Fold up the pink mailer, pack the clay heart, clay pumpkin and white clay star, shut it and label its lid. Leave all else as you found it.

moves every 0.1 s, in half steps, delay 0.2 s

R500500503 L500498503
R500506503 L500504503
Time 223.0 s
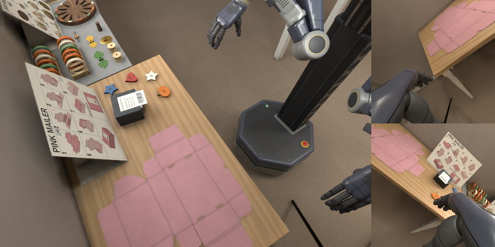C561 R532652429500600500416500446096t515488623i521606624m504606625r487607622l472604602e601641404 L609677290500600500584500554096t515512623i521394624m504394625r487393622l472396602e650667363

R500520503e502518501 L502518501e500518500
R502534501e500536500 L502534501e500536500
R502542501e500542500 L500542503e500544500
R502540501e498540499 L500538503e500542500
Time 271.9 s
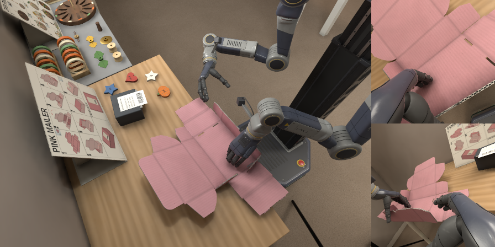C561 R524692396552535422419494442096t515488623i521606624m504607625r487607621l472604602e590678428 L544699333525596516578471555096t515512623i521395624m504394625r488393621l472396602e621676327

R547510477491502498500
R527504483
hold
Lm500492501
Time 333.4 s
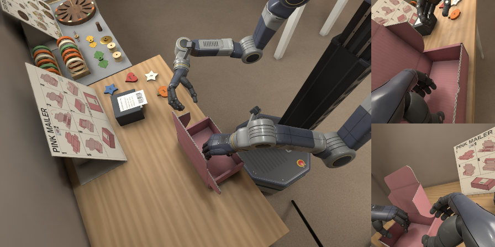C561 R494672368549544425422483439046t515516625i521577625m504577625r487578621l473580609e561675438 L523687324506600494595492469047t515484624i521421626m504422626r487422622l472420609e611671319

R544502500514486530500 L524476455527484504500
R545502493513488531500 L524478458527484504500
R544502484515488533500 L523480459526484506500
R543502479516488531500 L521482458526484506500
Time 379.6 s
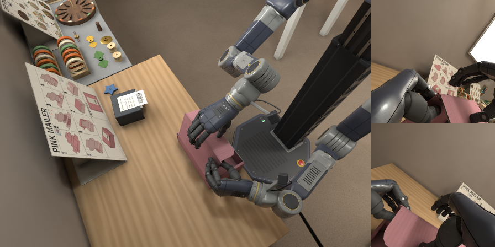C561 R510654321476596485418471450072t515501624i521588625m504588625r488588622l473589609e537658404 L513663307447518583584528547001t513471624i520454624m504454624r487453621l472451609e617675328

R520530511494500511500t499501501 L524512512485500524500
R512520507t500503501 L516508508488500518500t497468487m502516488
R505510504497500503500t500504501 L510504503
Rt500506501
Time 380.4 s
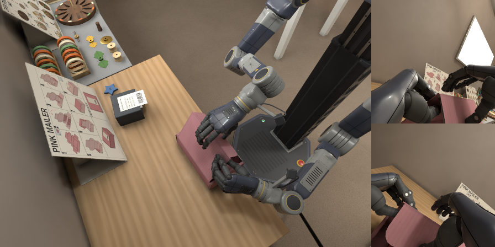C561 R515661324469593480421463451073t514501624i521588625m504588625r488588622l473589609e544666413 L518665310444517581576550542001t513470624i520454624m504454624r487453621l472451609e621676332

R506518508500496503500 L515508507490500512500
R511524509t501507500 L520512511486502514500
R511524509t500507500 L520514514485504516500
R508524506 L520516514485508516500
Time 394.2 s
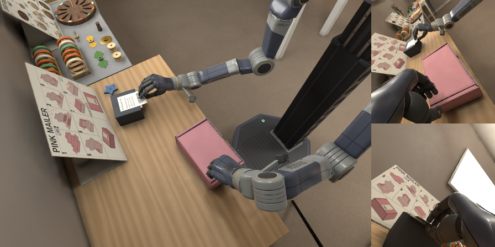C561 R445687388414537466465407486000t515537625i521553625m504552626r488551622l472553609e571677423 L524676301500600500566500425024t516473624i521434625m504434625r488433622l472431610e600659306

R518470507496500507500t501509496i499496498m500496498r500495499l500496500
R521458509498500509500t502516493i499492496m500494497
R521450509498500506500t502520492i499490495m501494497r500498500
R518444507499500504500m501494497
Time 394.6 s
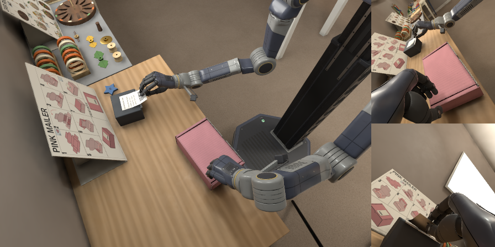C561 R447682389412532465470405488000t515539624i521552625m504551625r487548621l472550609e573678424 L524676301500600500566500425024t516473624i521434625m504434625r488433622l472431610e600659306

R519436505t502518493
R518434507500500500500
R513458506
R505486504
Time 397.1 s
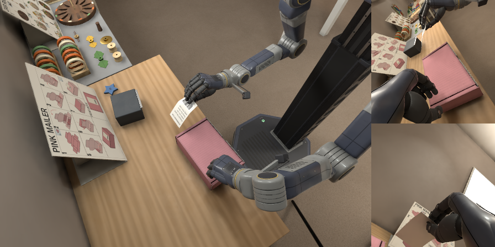C561 R497665363422539451467408479000t515541624i521552625m504551625r487547621l472549609e606674442 L524676301500600500566500425024t516473624i521434625m504434625r488433622l472431610e600659305

R548496410
R539496424500496500500
R530498442501496498500
R518508468501496498500
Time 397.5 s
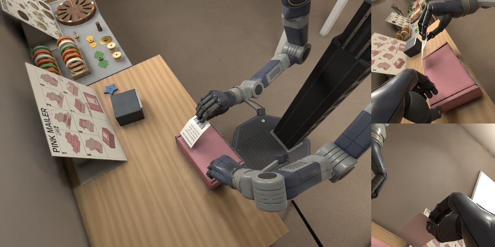C561 R508664343423540449467408478000t515541624i521552625m504551626r487547621l472549609e608674432 L524676301500600500566500425024t516473624i521434625m504434625r488433622l472431610e600659305

R510518490
R512530505503498497500
R514540511504498495500
R519542515505498494500
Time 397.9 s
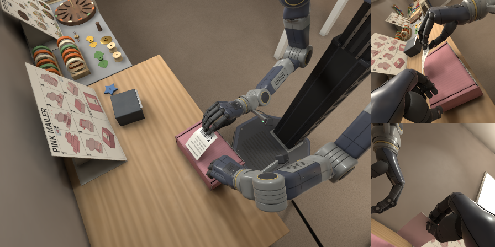C561 R512666335425541448466409477000t515541624i521552625m504551626r487547621l472549609e608674428 L524676301500600500566500425024t516473624i521434625m504434625r488433622l472431610e600659305

R520540516506500489500
R521536515509500486500
R518530512510500488500
R511518509508500491500
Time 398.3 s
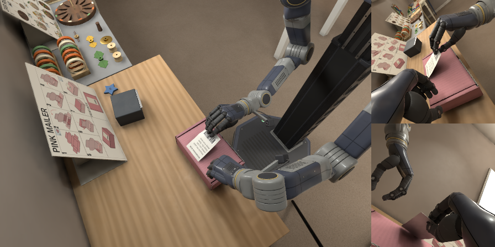C561 R516676337428547449461412473000t515541624i521552625m504551626r487547621l472549609e611672431 L524676301500600500566500425024t516473624i521434625m504434625r488433622l472431610e600659305

hold
hold
hold
R502502501
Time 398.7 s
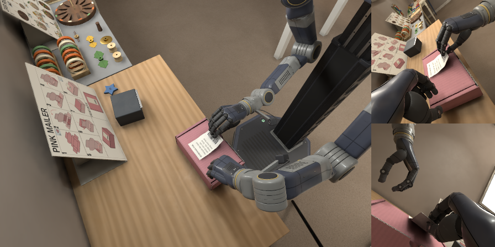C561 R518680339431554452456416468000t515541624i521552625m504551626r487547621l472549609e616670430 L524676301500600500566500425024t516473624i521434625m504434625r488433622l472431610e600659305

R502504501501498498500 L498500509
R500504503503498497500 L476500535
R501504506502498494500 L454502563
R501506506502498494500 L445504574
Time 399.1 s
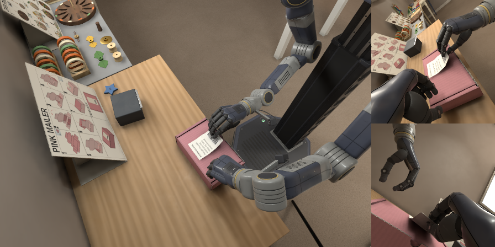C561 R518681339432555452455417468000t515541624i521552625m504551626r487547621l472549609e616670430 L524676301500600500566500425024t516473624i521434625m504434625r488433622l472431610e600659306

R502506504503498497500 L446508572
L455512564
R502500501r501497499 L464514553
L473516540
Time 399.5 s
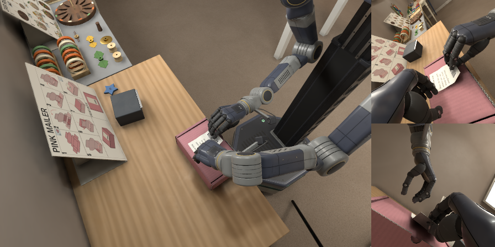C561 R518682339434558452453419465000t515541624i521552625m504551626r487547622l472549609e617670430 L512677316500600500566500425024t516473624i521434625m504434625r488433622l472431610e594658310

L480518528
L490524515
L498528506499500502500
L502524501
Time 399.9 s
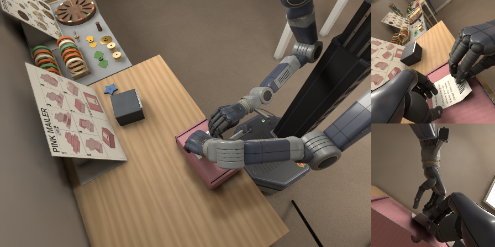C561 R518682339435558452453419465000t515541624i521552625m504551625r488546622l472549609e617670430 L506680324500600500566500425024t516473624i521434625m504434625r488433622l472431610e590657314

L503516500
L503516500
L503520500i500499500m500499501
L503520500
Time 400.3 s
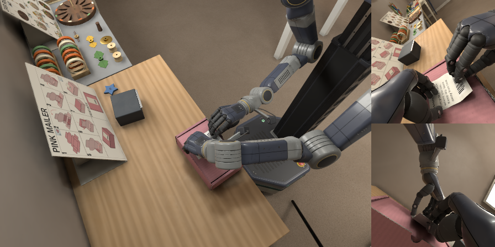C561 R518682339434558452453419465000t515541624i521552625m504551625r488546621l472549609e617670430 L505685325499600500566500425024t516473624i521434625m504434624r488433622l472431610e591658315

hold
Lt499500501i500498501
Lm500498501
Lt499499500m500499501
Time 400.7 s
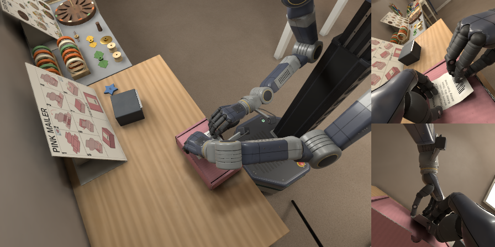C561 R518682339434558452453419465000t515541624i521552625m504551626r488545621l472549609e617670430 L505685326499600500566501425023t516473624i521435625m504435625r488433622l472431610e591658315

Lt500495499i500502500m500501500
R500500500
Lt500496499i500501500
R500502500 Lt499497499m500499500
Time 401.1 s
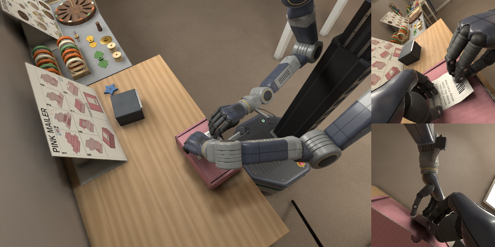C561 R518682339434558452453419465000t515541624i521552625m504551626r488545621l472549609e617670430 L505685326499600500566501425023t516473624i521435625m504435625r488433622l472431610e591658315

Lt499498500i499500500
Li500499500
Lt499499500i500498500m500498501
hold
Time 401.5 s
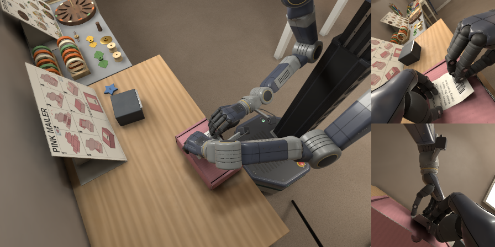C561 R518683339434558452453419465000t515541624i521552625m504551626r488545621l472549609e617670430 L505685326499600500566501425023t516473624i521435625m504435625r488433622l472431610e591658315

Re488506511 Li500498501
Re482510519
Re480510518
Re482508516 Li500497501
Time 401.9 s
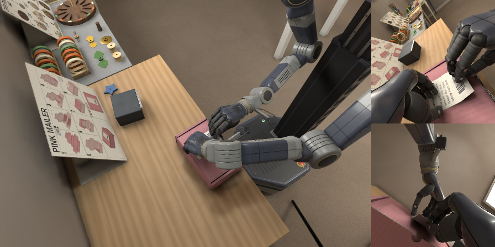C561 R518683339434558452453419465000t515541624i521552625m504551626r488545621l472549609e616670431 L505685326499600500566500425023t516473624i521435625m504434625r488433622l472431610e591658315

Re480508518
Re478508518 Lm500498502
Re476508519
Re474508520 Lt498499501i500496501m500497502
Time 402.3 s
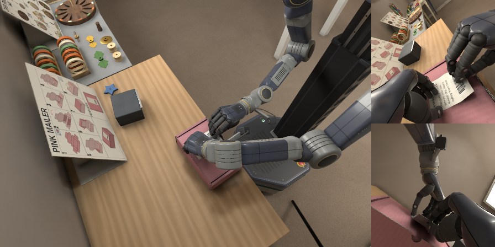C561 R518683339434558452453419465000t515541624i521552625m504551626r488545621l472549609e611672435 L505685326499600500566501425023t516473624i521435625m504434625r488433622l472431610e591658315

Re471508520
Re472508518
Re473506517 Lt498500500
Re473506517
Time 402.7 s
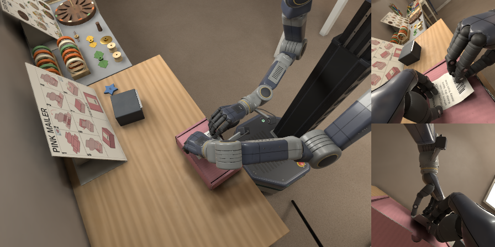C561 R518683339434558452453419465000t515541624i521552625m504551626r488545621l472549609e605674440 L505685325499600500566501425023t516472625i521434625m504434625r488433622l472431610e591658315

Re475504515 Lm500497501
Re476504514
Re477502512
Re478502511 Lm499496502
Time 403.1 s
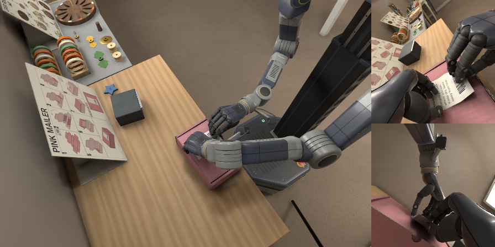C561 R518683339434558452453419465000t515541624i521552625m504551626r488545621l472549609e599675443 L505685325499600500566501425023t516472625i521434625m504434625r488433622l472431610e591658315

Re480502509 Lt497500499
Re480502509
Re481502508
Re482502509 Lt498500500m500495502
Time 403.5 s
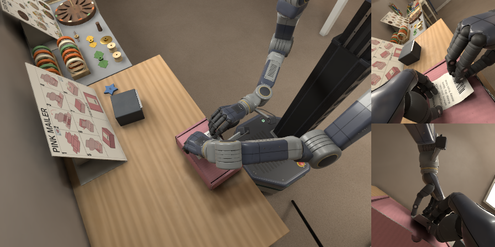C561 R518683339434558452453419465000t515541624i521552625m504551626r488545621l472549609e594676446 L505685325499600500566501425023t515472625i521434625m504434625r488433622l472431610e591658315

Re484500507
Re482500506
Re482500506
Re482500506 Lt499500500i500497501m500494502
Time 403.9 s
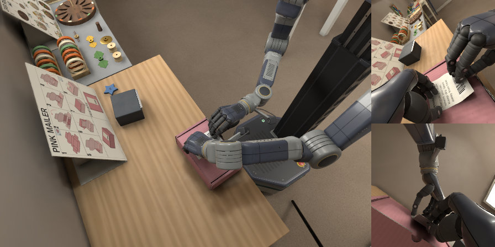C561 R518683339434558452453419465000t515541624i521552625m504551626r488545621l472549609e590676447 L505685326498600500566501425023t514473624i521434625m504435625r488433622l472431610e591658315

hold
Re482500506
hold
Re479500506
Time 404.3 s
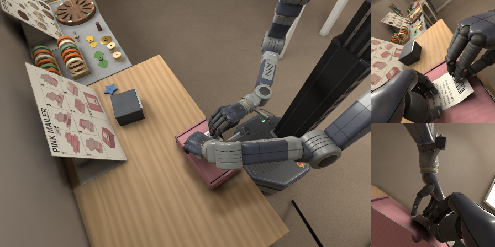C561 R518683339434558452453419465000t515541624i521552625m504551626r488545621l472549609e587676448 L505685326498600500566501425023t514473624i521434625m504434625r488433622l472431610e591658315

Re476500507
Re478498505 Lm500494502
R497498500504498495500t501510497i500495498m500496498 Lt499501501
R496496499511498486500t500502500i500499500m500499500r500499500
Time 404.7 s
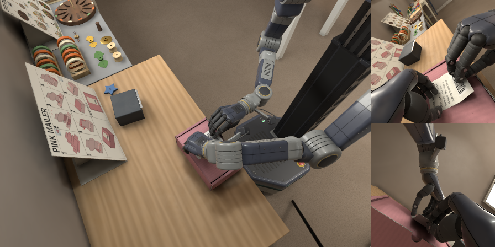C561 R518683339434558452453419465000t515541624i521552625m504551626r488545621l472549609e582676450 L505685325498600500566501425024t514472624i521434625m504434625r488433622l472431610e591658315

R494494498515498479500t500499500i500501500m500501500r500501500l500501500
R493494496517496476500t500498500i500503500m500503500r500503500l500503500 Lt500501500
R493492496517494476500t500497500i500504500m500504500r500504500l500504500 Lt500502500
R494492495519494477500t500493500i500507500m500509500r500510501l500507500 Lm499495502
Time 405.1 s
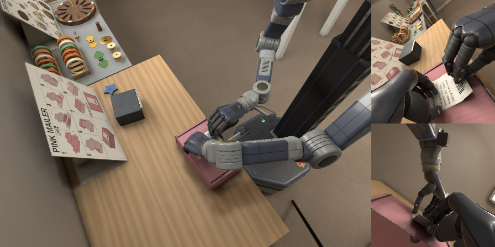C561 R518682339441567456447426459000t515540625i521552625m504552626r488546622l472549609e582676449 L505685325498600500566501425024t514472625i521433626m504433625r488433622l472431610e591658315

R500494497518492478500t499487500i500510501m500511500r500514500l500514500
R509496505515488481500t499487499i500509500r500511500l500511500
R516496515511484486500t500488499m500505500r500508499
R517494532505486494500t500496500i500502500r500506500l500505500 Lm500496502
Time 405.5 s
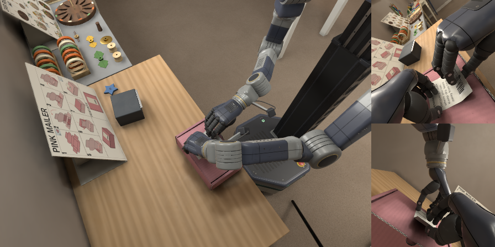C561 R517681339456582463437443447012t515533624i521560625m504560626r488556622l472558609e583678441 L505685325498600500566501425024t515473624i521434625m504433625r488433622l472431610e591658315

R499496543t500502501e492494545
R465496546499510502500t500505501e497496526
R440496541499520502500e506500499
R435498535499520502500 Lm500497502
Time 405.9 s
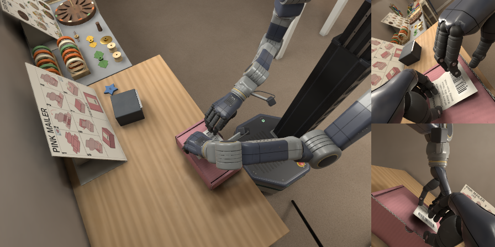C561 R519680345464586464439449439026t515525624i521565625m504565626r488565621l472567609e583677447 L504685325498600500566501425025t515473624i521434626m504433625r488433622l472431610e591658315

R442504520499514502500
R451516506 Li500497500
R464524499
R483520499
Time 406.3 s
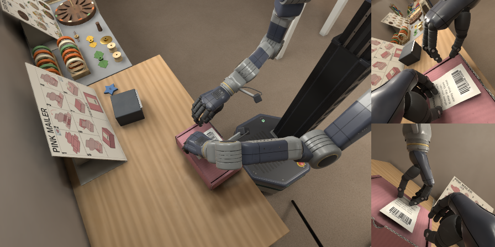C561 R508680352459585468433448447022t515528625i521565625m504565626r488566621l472568609e584677444 L504685326498600500566501425025t515473624i521434626m504433625r488433622l472431610e591658315

R497514500
R500516500t500498500 Lt500501501
R500518500
Rt500494501
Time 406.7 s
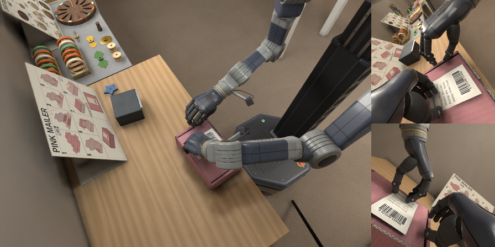C561 R502684352458585468432448449019t515531624i521565625m504565626r488566621l472568609e585678442 L504685326498600500566501425025t515473624i521432625m504433625r488433622l472431610e591658315

R497512500 Li500500501m501498502
Rt499492502 Li500502500
Rt499491502 L506522499
Rt499490503 L510522503t500501500
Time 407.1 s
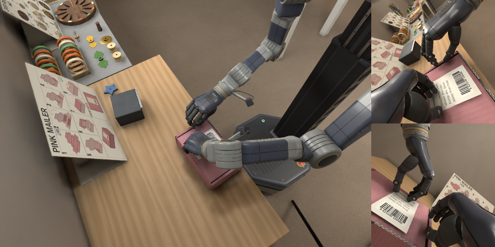C561 R502685352458585468432447449017t515533623i521565625m504565626r488566621l472568609e585678442 L504685326498600500566501425025t515473625i521431625m504433625r488433622l472431610e591658315

Rt499489503 L520520514
L531518525t501501500
Rt499489502 L545520534
Rt499488502 L554520539t504500500
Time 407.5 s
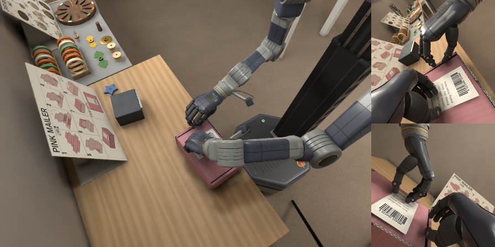C561 R502684352458585468432447449018t515532624i521565625m504565626r488566621l472568609e585678442 L505685326498600499566501425024t512473625i521433625m504434626r488433622l472431610e592659315

Rt499487502 L556520538t505499500
L548520536t505498500m500497502
Rt499486502 L532518534
Rt499486502 L513518531t506497499m500497501
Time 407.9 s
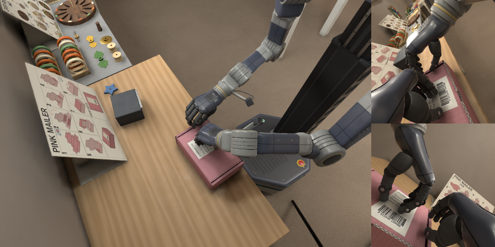C561 R502684352458585468432447449019t515532624i521565625m504565626r488566621l472568609e585678442 L515686333497600500566501425026t514475625i521434625m504434625r488433622l472431610e600665319

Rt499485502 L494518529t508495499
R499516502 L481516520t510492499m500495502
Rt500484502 L469516503t511486499
L459514484t508485498m499494502
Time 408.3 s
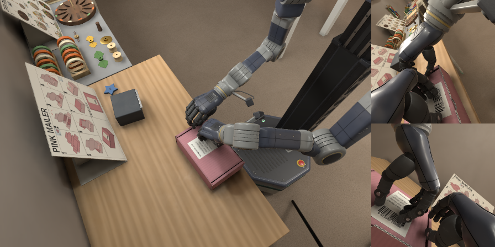C561 R502684352458585468432447449020t514531624i521565625m504565626r488566621l472568609e585678442 L517686338498600499566500425032t509483625i521435625m504436625r488433622l472431610e601667320

Rt501483502 L450516469t503487498i500498501m499494502
Rt500482502 L446514461t499492498
L450514459t497499500i500496501m499493503
Rt499481502 L456514462t495505501
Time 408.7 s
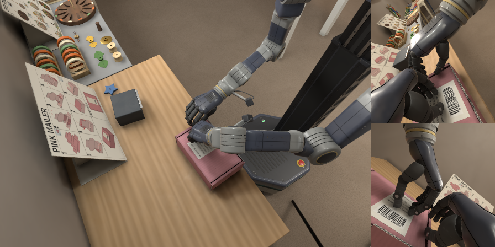C561 R502684352458585468432447449019t515531624i521565625m504565626r488566621l472568609e585678442 L509686336499600500565500424018t521469623i521436625m504435625r488433622l472431610e594662319

L465514464t495506502
Rt499480502 L481516466t497505501i499497501
L501516467t498503501
Rt499480502 L511516470t498504501
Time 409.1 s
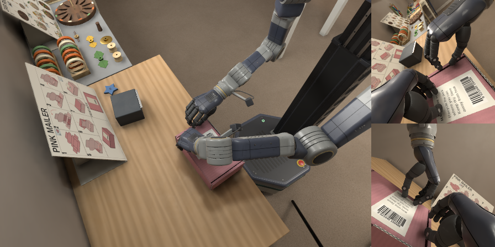C561 R501684352458585468432447449020t515531624i521565625m504565626r488566621l472568609e585678442 L499685328499600501565501424022t517470624i521433625m504432625r488433622l472431610e587655316

Rt499479502 L511518480t498503500m500499501
Li500502499m500503501
Rt499479502 Li500502499m500506500
Rt499478502 Lm499507500
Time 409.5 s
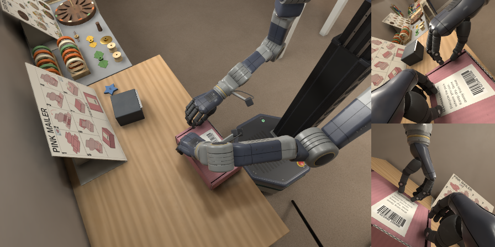C561 R501684352458585468432447449020t516530624i521565625m504565626r488566621l472568609e585678442 L499685324498600501565502424029t515472624i520431626m504426627r488433622l472431610e587654314

R502510501 L506512492m499508500
R502496501 L506498492m499509499
R503486503t498478502 L505484494m500509499e497492487
R503484505t498483501e485498509 L504474498t501499500e496490489
R505482507500498500500t498490500e471496523 L504472501500498500500m501500499
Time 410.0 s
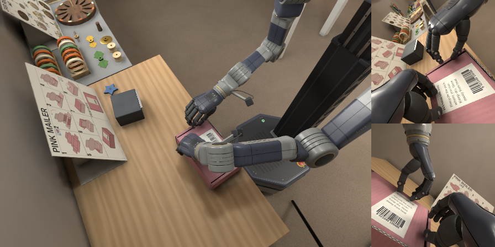C561 R501683352458585468432447449023t516528624i521565625m504565626r488566621l472568609e585678441 L499685324498600500565501424027t514474624i520433625m503430626r488433622l472431610e587654314

R505480507499496502500t498497500e454492537 L503474503m501497500
R502476504497496503500t499509500e439488543 L502474501
R496476505495494506500t501516499e410472566 L504476498502496501500m500498500
R495478509494490508500t501515499e379444594 L508480494503492503500
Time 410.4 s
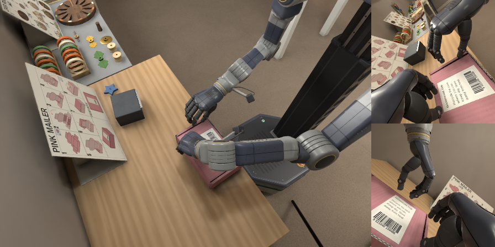C561 R502679352459585468433448448041t514510626i521565625m504565626r488566621l472568609e579677446 L500680323499600500566501425024t515473624i520433625m504435625r488433622l472431610e587653312

R494482513492486506500e391432589 L511482493502490504500
R495486516492486506500t500505499e440446564 L512482495502490504500
R490484528491484508500e471450564 L521478487503488505500
R480482546487478513500e484436583 L533468473505484507500
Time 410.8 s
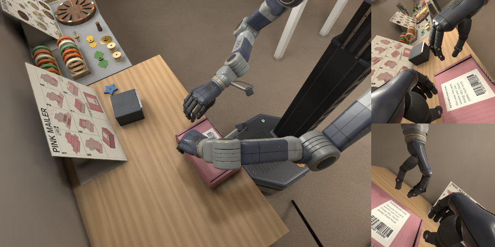C561 R500674354458582461439442446024t515526625i521565625m504565626r488566621l472568609e557667463 L501675322497600501570503429024t515473624i520433625m504434625r488433622l472431610e588653312

R470484566486474514500e499426590 L549466460506482508500
R463490580486474514500e523440576 L561468451506480508500
R471496567490480510500 L568472445508482506500
R490500531495488503500 L572478440508484506500
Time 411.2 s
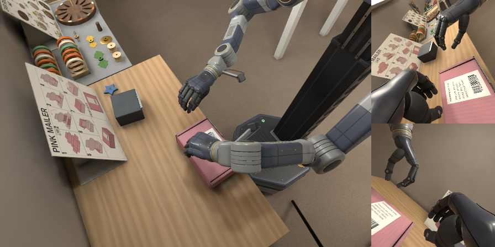C561 R495670363458574447453433443022t515529624i521565625m504565626r488566621l472568609e553653480 L507669317492600504577509437024t515473624i520433625m504434625r488433622l472431610e594658311

L573484439505484507500
L575488437503484505500
R501500498 L575490437505486504500
L573494439505488504500
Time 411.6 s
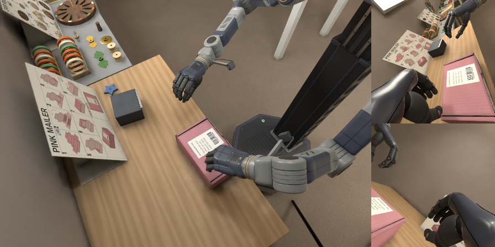C561 R491670372461569440462428442022t515529624i521565625m504565626r488566621l472568609e558649486 L522663304485599507585516449024t515473624i520433625m504434625r488433622l472431610e604664310

L556496453503490503500
L528498479502496501500
hold
hold
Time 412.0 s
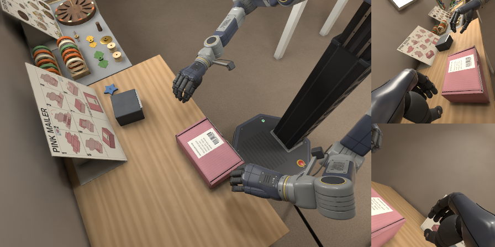C561 R491670372460569440462428442022t515529624i521565625m504565626r488566621l472568609e558649486 L536662292481598508588521458024t515473624i520433625m504434625r488433622l472431610e612668310

hold
hold
R504498501
R504498501 L503500500
